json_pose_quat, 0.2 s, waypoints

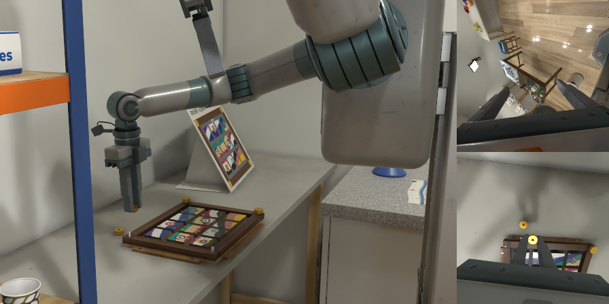R 635 -252 74, -3 -4 -100, -22 -97 5, 23. L 273 261 519, -41 65 -64, -1 -70 -71, 128. Base. Camera 35 999 539, 26 -94 -23, -96 -27 1
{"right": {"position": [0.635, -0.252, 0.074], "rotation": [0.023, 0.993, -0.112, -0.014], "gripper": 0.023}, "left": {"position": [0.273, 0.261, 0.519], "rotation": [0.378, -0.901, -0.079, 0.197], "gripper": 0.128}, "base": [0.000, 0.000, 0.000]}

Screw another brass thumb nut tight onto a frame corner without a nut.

{"right": {"position": [0.609, -0.201, 0.075], "rotation": [0.023, 0.980, 0.192, -0.042], "gripper": 0.000}}
